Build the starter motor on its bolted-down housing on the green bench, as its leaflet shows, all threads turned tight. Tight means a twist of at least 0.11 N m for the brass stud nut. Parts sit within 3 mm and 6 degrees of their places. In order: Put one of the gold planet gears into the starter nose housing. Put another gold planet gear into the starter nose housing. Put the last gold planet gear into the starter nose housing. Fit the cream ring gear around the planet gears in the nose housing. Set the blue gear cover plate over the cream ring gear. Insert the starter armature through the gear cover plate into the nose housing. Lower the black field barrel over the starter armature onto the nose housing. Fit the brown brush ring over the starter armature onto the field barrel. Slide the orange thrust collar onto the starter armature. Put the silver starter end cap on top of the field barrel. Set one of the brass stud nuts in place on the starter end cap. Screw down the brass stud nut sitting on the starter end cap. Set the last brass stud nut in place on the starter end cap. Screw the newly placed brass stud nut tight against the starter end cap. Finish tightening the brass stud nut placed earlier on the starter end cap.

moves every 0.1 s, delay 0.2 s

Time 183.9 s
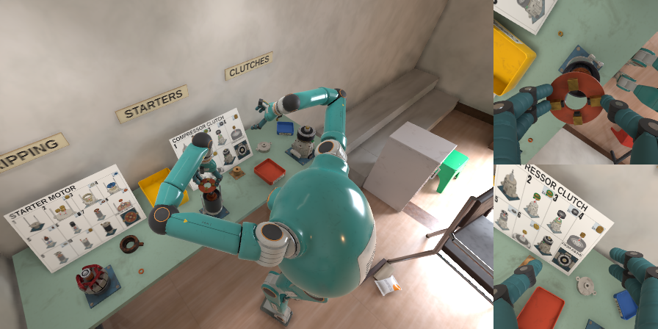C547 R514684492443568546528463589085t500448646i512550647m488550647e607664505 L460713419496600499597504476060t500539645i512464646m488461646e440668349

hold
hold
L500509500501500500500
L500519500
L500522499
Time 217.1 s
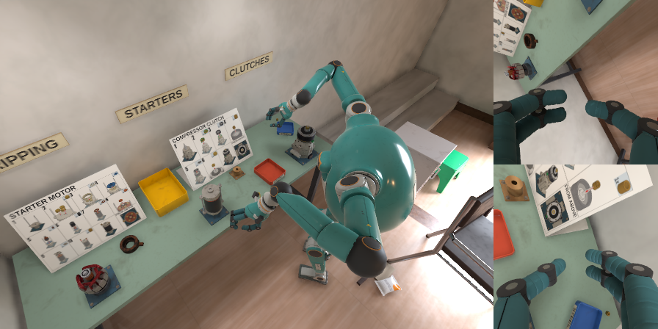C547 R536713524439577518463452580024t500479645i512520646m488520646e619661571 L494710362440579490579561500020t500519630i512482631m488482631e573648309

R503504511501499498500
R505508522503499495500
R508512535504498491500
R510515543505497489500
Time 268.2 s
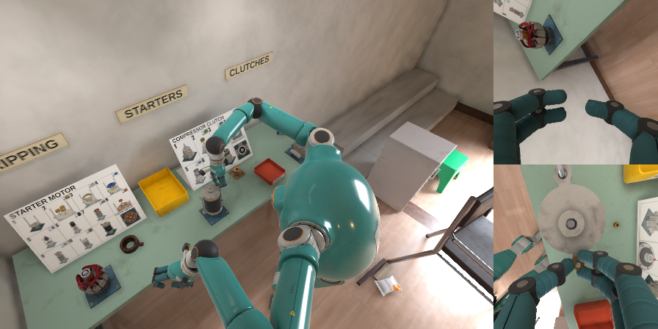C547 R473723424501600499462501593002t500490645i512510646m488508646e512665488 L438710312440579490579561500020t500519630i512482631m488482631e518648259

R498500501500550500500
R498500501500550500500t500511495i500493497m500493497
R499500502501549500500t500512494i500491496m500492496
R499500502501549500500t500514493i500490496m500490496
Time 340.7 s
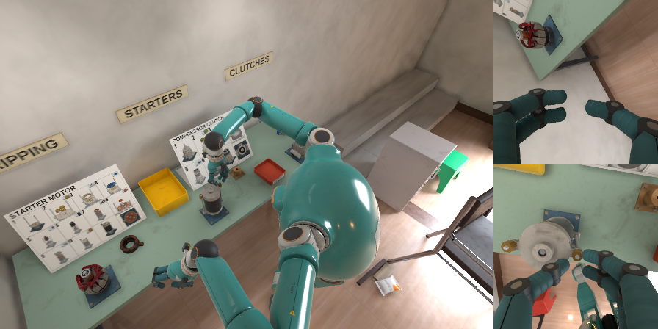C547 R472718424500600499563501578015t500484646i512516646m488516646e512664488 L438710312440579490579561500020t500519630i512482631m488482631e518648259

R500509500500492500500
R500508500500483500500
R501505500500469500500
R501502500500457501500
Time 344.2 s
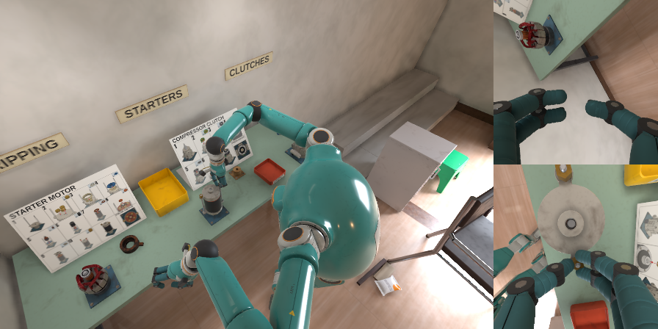C547 R472723424500600500448500586000t500490644i512507646m488507646e511669488 L438710312440579490579561500020t500519630i512482631m488482631e518648259

R500500500499521500500
R500500500500521500500
R500500500500519500500
R501500500500512500500
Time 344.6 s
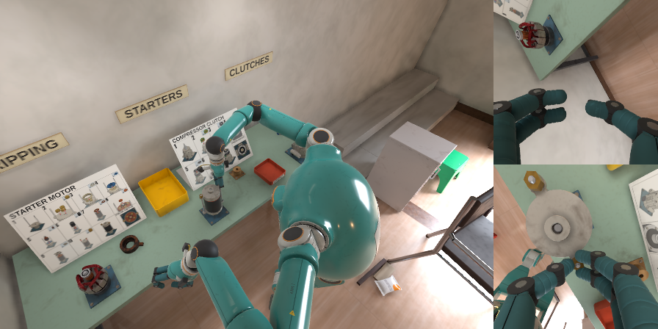C547 R472723424500600499477501597000t500490644i512507646m488507645e511669488 L438710312440579490580561500020t500519630i512482631m488482631e518648259

hold
hold
hold
R501500500500504500500
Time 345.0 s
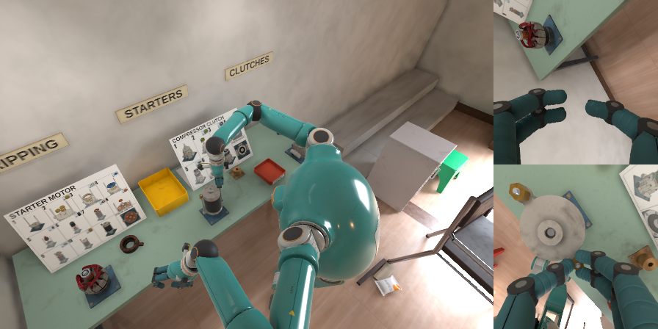C547 R472723424500600499488501599000t500490644i512507646m488507645e512669488 L438710312440579490580561500020t500519630i512482631m488482631e518648259

R501500500500508500500
R501500500500510499500
R501500500500510499500
R501500500500510500500
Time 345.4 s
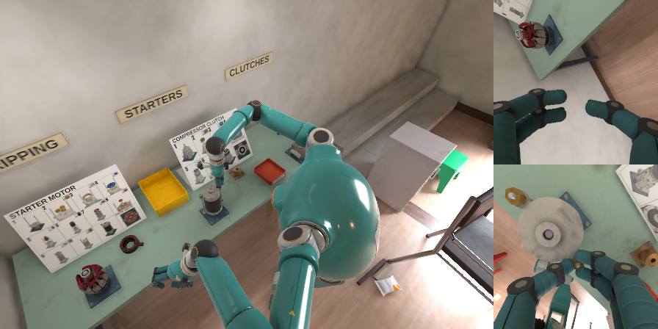C547 R472723424500600499498501600000t500490644i512507646m488507645e511669488 L438710312440579490580561500020t500519630i512482631m488482631e518648259

R501500500500510500500
R501500500500510500500e501496501
R501500500500510500500
R501500500500510500500
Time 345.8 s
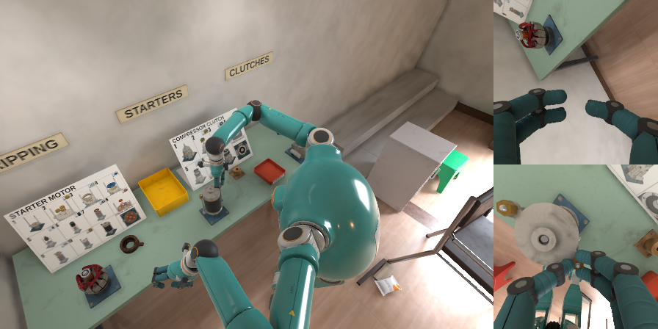C547 R472723424500600500514500599000t500490644i512507646m488507645e511668488 L438710312440579490580561500020t500519630i512482631m488482631e518648259

R501500500499510500500
R501500500499510500500
R501500500500510500500
R501500500500510499500
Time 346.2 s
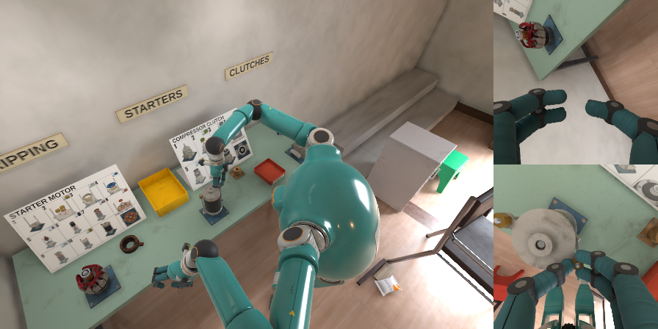C547 R472723424500600499529501596000t500490644i512507646m488507645e512667488 L438710312440579490580561500020t500519630i512482631m488482631e518648259

R501500500500510499500
R501500500500510500500
R501500500500510500500
R501500500500510500500
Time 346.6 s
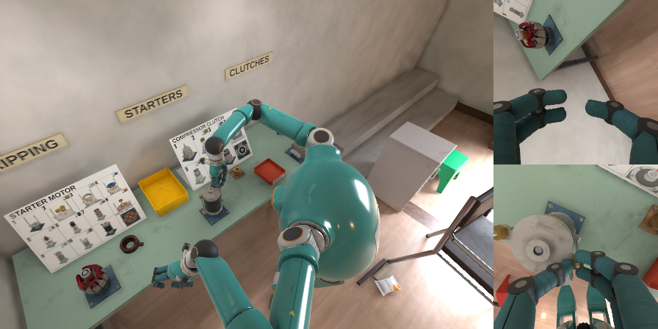C547 R472723424500600499543500590000t500490644i512507646m488507645e511667488 L438710312440579490580561500020t500519630i512482631m488482631e518648259

R501500500500509500500
R501500500500506500500
hold
hold
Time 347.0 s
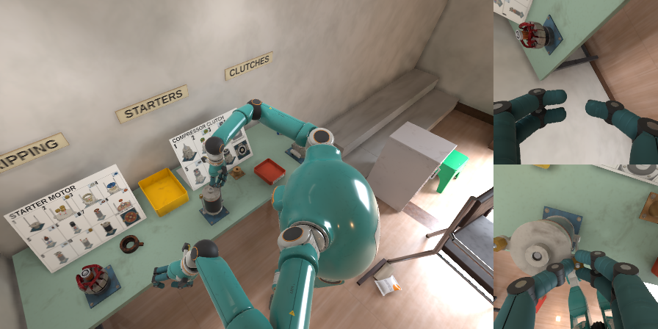C547 R472723424500600500554500584000t500490644i512507646m488507645e512667488 L438710312440579490580561500020t500519630i512482631m488482631e518648259

hold
hold
R501500500500504500500
R501500500500508500500
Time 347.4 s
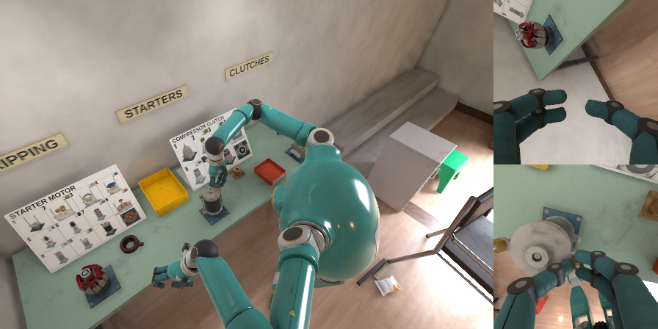C547 R472723424500600500555500584000t500490644i512507646m488507645e511667488 L438710312440579490580561500020t500519630i512482631m488482631e518648259

R501500500500510500500
R501500499500510500500
R501500499499510500500
R501500500499510500500
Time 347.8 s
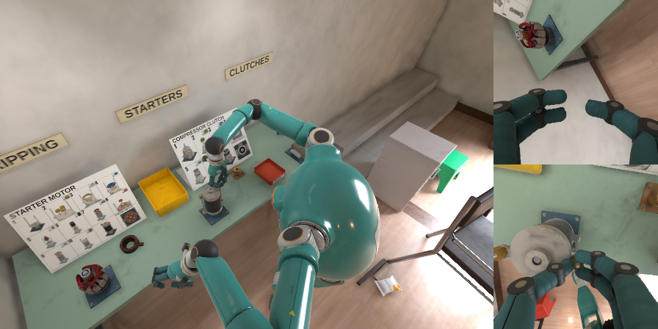C547 R472723424500600500566500575000t500490644i512507646m488507645e511667488 L438710312440579490580561500020t500519630i512482631m488482631e518648259

R501500500500510500500
R501500499500510500500
R501500499500510500500
R501500499500510500500
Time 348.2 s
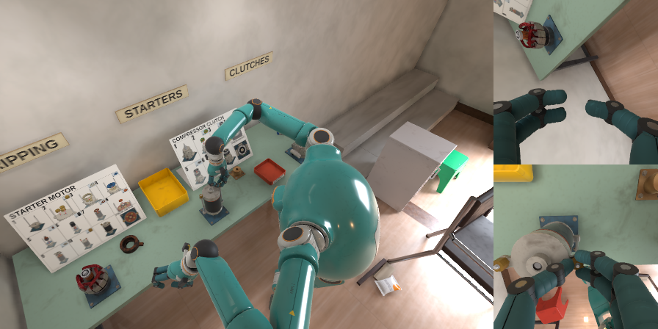C547 R472723425500600500577500564000t500490644i512507646m488507645e512667488 L438710312440579490580561500020t500519630i512482631m488482631e518648259

R501500499500510500500i500483492m500482490
R501500499499510500500
R501500500499510500500
R501500499500510500500
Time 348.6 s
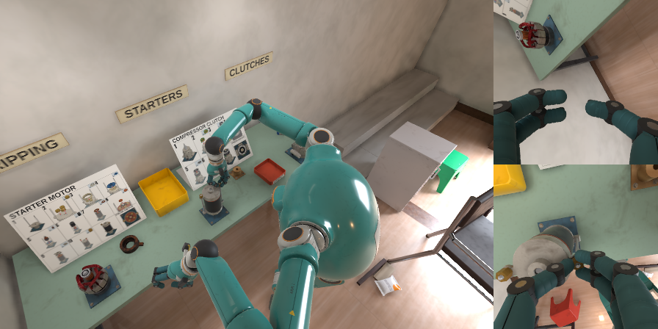C547 R472723425500600500586501552000t500490644i512507646m488507645e512666488 L438710312440579490580561500020t500519630i512482631m488482631e518648259

R501500499500507500500
R501500499500504500500
R501500499499504500500
R501500499499503500500
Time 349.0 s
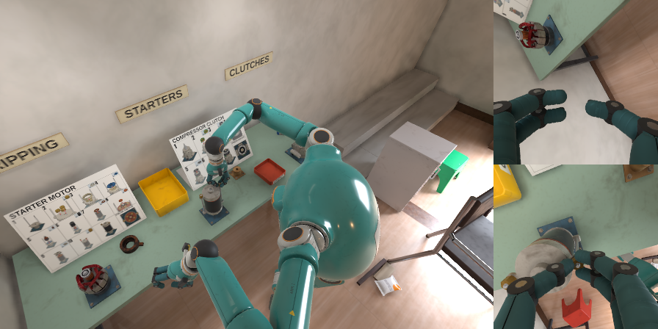C547 R472723425500600500591500541000t500490644i512507646m488507645e512666488 L438710312440579490580561500020t500519630i512482631m488482631e518648259

R501500499500503500500
R501500499500504500500e500496499
R501500499500506500500
R501500499499508500500
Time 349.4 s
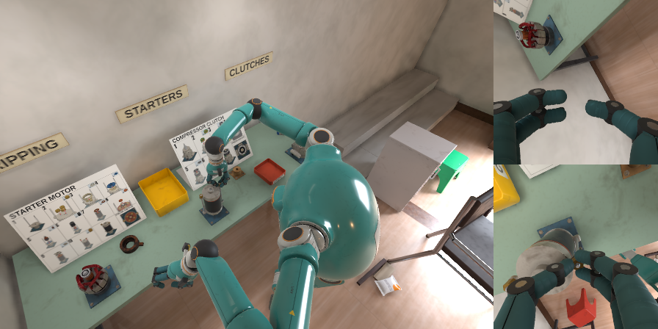C547 R472723425500600500593500536000t500490644i512507646m488507645e512665488 L438710312440579490580561500020t500519630i512482631m488482631e518648259

hold
R501500499500502500500
hold
hold
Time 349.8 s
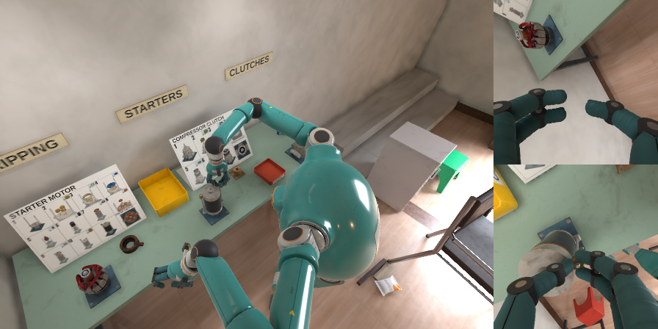C547 R472723425500600500596500529000t500490644i512507646m488507645e512665488 L438710312440579490580561500020t500519630i512482631m488482631e518648259

hold
R501500499499504500500
R500500499499508500500
R500500499500510500500
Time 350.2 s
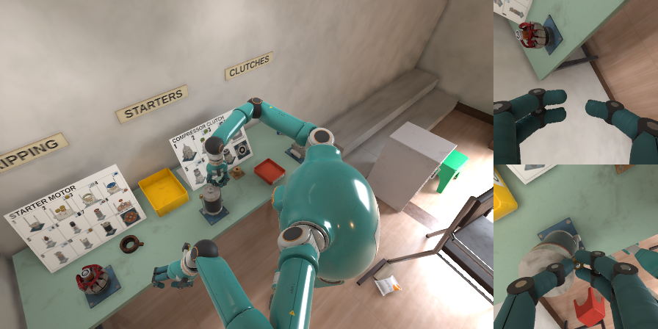C547 R472723425500600500596500526000t500490644i512507646m488507645e512665488 L438710312440579490580561500020t500519630i512482631m488482631e518648259

R501500499500510500500
R501500499500510500500
R501500499499510500500
R500500499499510500500
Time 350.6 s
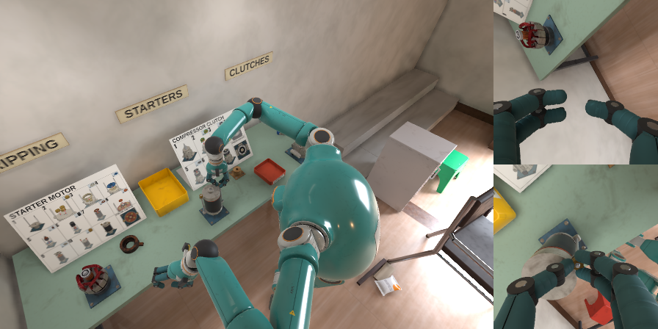C547 R471723425500600500599500512000t500490644i512507646m488507645e512665488 L438710312440579490580561500020t500519630i512482631m488482631e518648259

R500500499500510500500i500484493m500481490
R501500499500507500500
R501500499500505500500
R500500499499504500500
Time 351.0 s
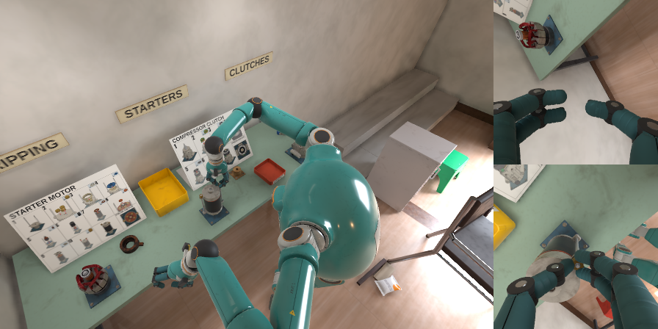C547 R471723425500600500600500498000t500490644i512506646m488507645e512664488 L438710312440579490580561500020t500519630i512482631m488482631e518648259

R500500499499503500500
R501500499500503500500
R501500499500504500500
R500500499500506500500
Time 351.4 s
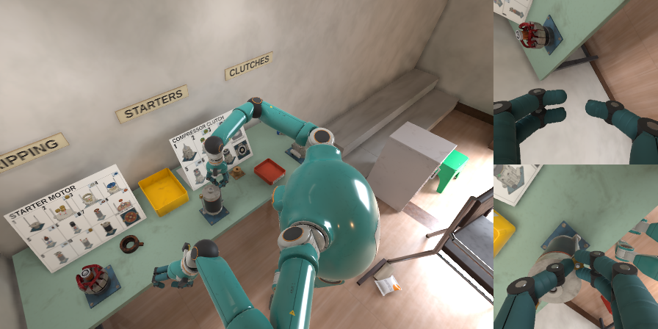C547 R471723425501600500600499493000t500490644i512506646m488507645e512664488 L438710312440579490580561500020t500519630i512482631m488482631e518648259

R500500499499509501500
R501500499499510501500
R500500499500510500500
R500500499500508500500
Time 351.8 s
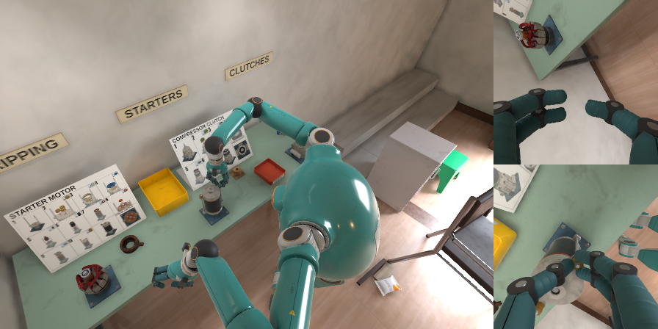C547 R471723425500600499598500479000t500490644i512506646m488507645e512664488 L438710312440579490579561500020t500519630i512482631m488482631e518648259

R500500499500505500500
R500500499499504500500
R500500499499504501500
R500500499500503501500
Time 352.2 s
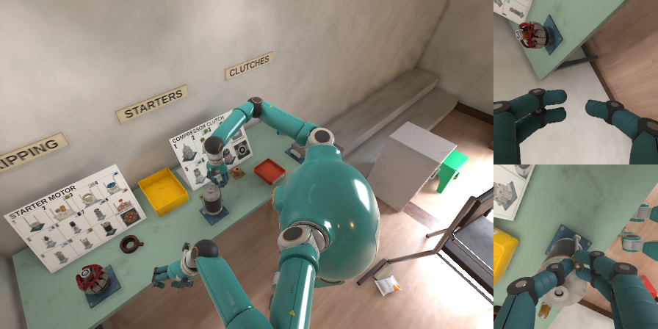C547 R471723425501600500596499472000t500490644i512506646m488507645e512664488 L438710312440579490579561500020t500519630i512482631m488482631e518648259

R500500499500503500500
R500500499500504500500
R500500499499504500500
R500500499499503501500
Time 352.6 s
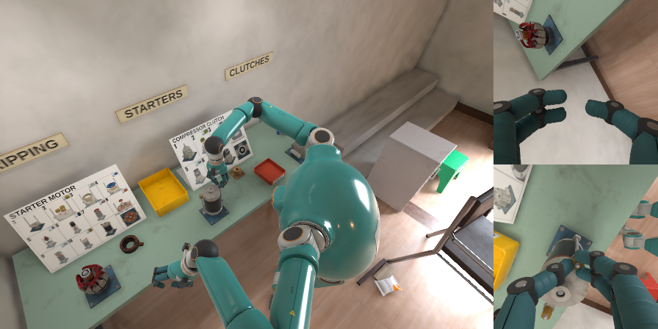C547 R471723425501600500594499467000t500490644i512506646m488507645e512664488 L438710312440579490580561500020t500519630i512482631m488482631e518648259

R500500499500503501500
R500500499500504500500
R500500499500504500500
hold
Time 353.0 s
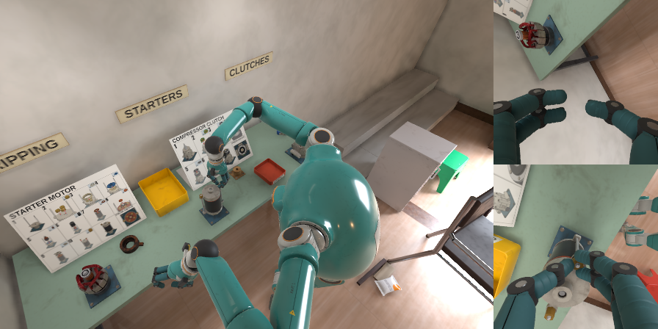C547 R471723425500600500593499463000t500490644i512506646m488507645e512664488 L438710312440579490579561500020t500519630i512482631m488482631e518648259

hold
hold
hold
hold
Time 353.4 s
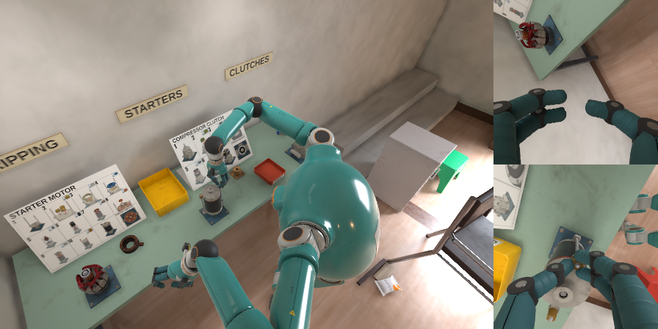C547 R471723425500600500592500461000t500490644i512506646m488507645e512664488 L438710312440579490579561500020t500519630i512482631m488482631e518648259

hold
hold
hold
hold
hold
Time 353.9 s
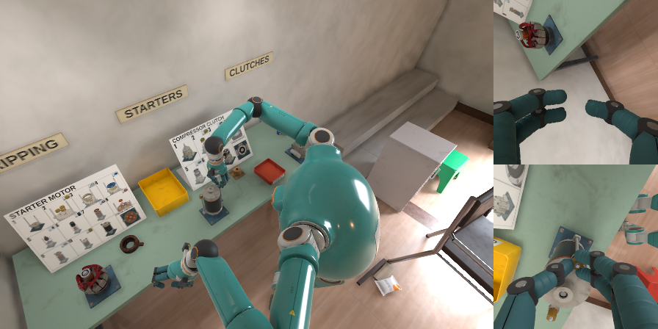C547 R471723425500600500592500461000t500490644i512507646m488507645e512664488 L438710312440579490579561500020t500519630i512482631m488482631e518648259

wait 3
R500500499499503500500
R500500499499506500500
R500500499500507501500
R500500498500507501500
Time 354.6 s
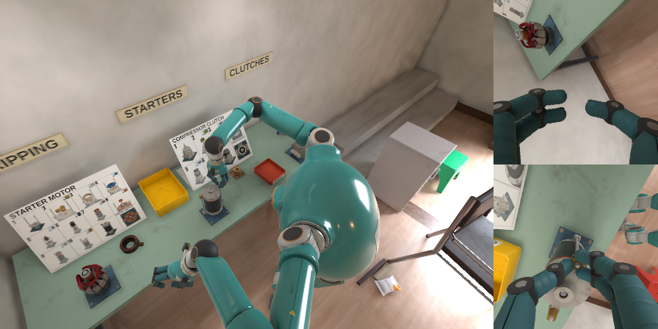C547 R471723425501600499591499458000t500490644i512506646m488507645e512664488 L438710312440579490580561500020t500519630i512482631m488482631e518648259

R500500498500507500500
R500500499499507500500
R500500499499506501500
R500500498500504501500
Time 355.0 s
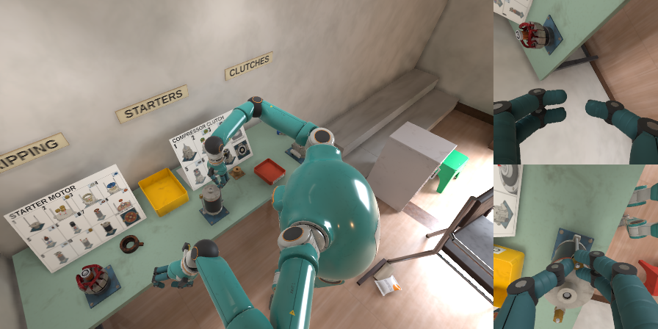C547 R472723425501600500586499449000t500490644i512506646m488507645e512663488 L438710312440579490579561500020t500519630i512482631m488482631e518648259

R500500498500503500500
hold
R500500498499502501500i500486493
R500500499499503501500
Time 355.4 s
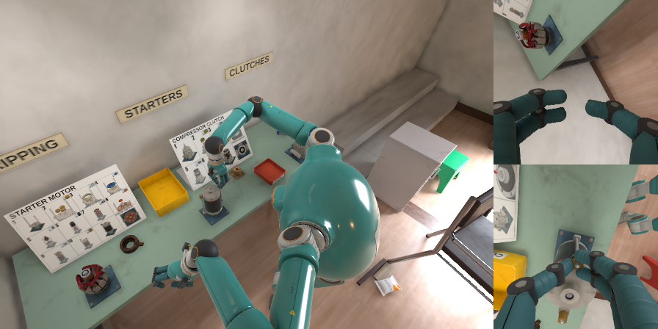C547 R472723425501600500583499444000t500490644i512506646m488507645e512663488 L438710312440579490580561500020t500519630i512482631m488482631e518648259

hold
hold
hold
hold
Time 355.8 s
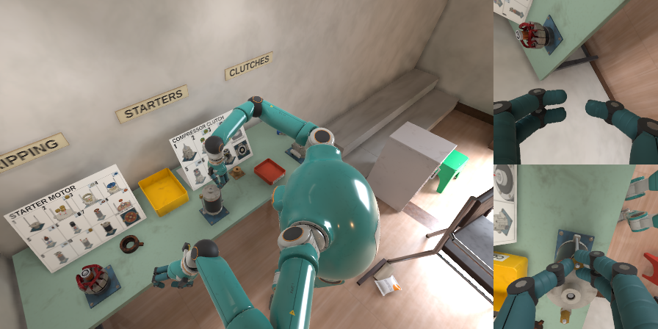C547 R472723425500600499582499442000t500490644i512506646m488507645e512663488 L438710312440579490580561500020t500519630i512482631m488482631e518648259

R500500498500503500500
R500500498500506500500
R500500498500507501500
R500500498499508501500
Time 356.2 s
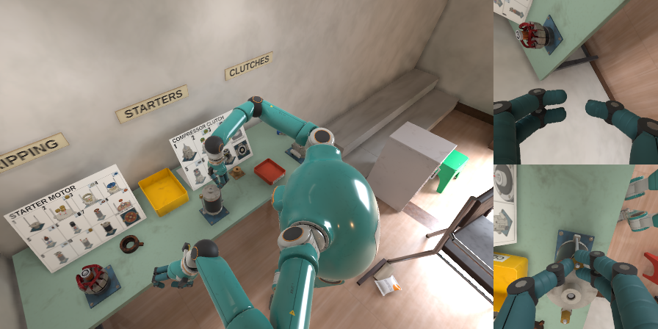C547 R472723425501600500580499440000t500490644i512506646m488507645e512663488 L438710312440579490579561500020t500519630i512482631m488482631e518648259

R499500498499508500500
R499500498500508500500e500496499
R500500498500507501500
R500500498499507501500
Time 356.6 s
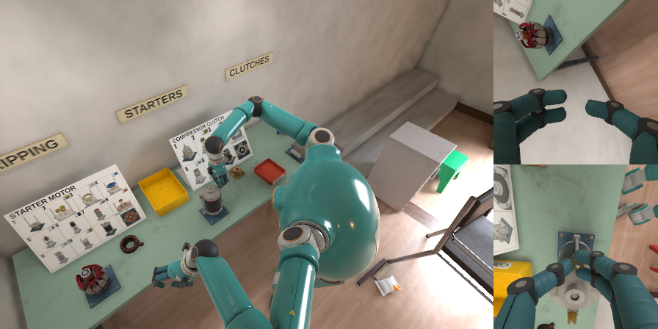C547 R472723425501600500572499430000t500490644i512506646m488507645e512662487 L438710312440579490580561500020t500519630i512482631m488482631e518648259

hold
hold
R499500498500505500500
R499500498500508500500
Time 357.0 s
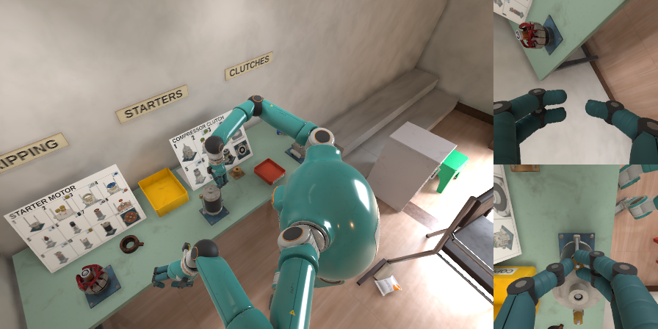C547 R472723425501600499567499426000t500490644i512506646m488507645e512662488 L438710312440579490579561500020t500519630i512482631m488482631e518648260

R499500498500509501500
R499500498499509501500
R499500498499506501500
Rm500479489
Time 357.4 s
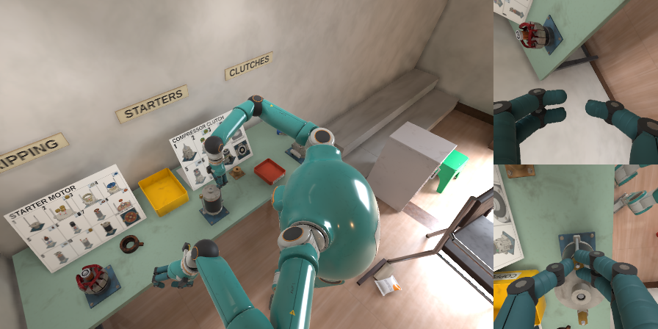C547 R472723426501600500559500419000t500490644i512506646m488507645e512662488 L438710312440579490579561500020t500519630i512482631m488482631e518648260

hold
R499500498
hold
hold
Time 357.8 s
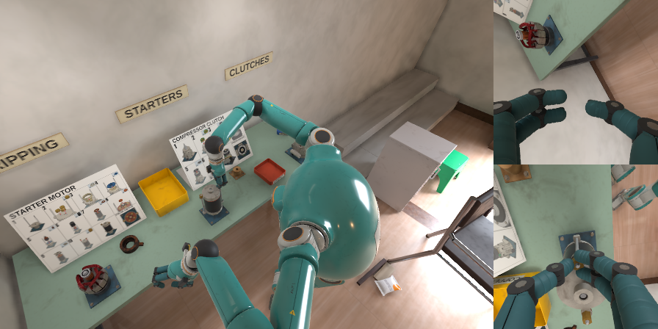C547 R472723426501600499556499417000t500490644i512506646m488507645e512662488 L438710312440579490579561500020t500519630i512482631m488482631e518648260

R499500498500503500500
R499500498500506500500
R499500498500507501500
R499500499499507501500
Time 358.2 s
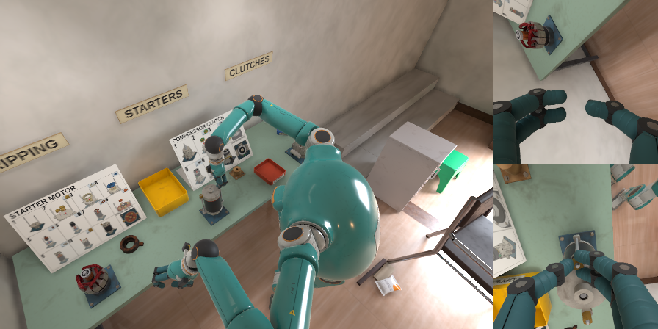C547 R472723426501600500554499416000t500490644i512506646m488507645e512661487 L438710312440579490579561500020t500519630i512482631m488482631e518648260

R499500499499508501500
R499500498500507501500
R499500498500504501500
hold
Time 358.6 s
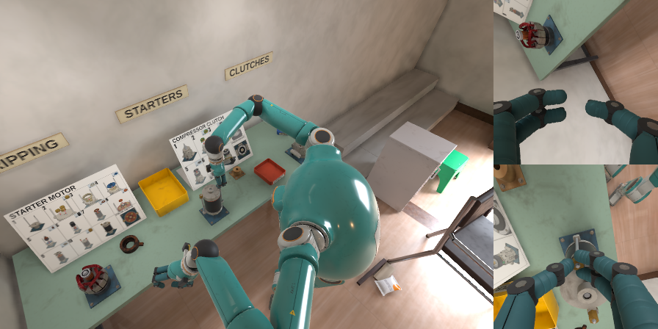C547 R472723426501600499545499411000t500490644i512506646m488507646e513661488 L438710312440579490579561500020t500519630i512482631m488482631e518648259

hold
R499500499500503500500
R499500499500506500500
R499500499500507501500
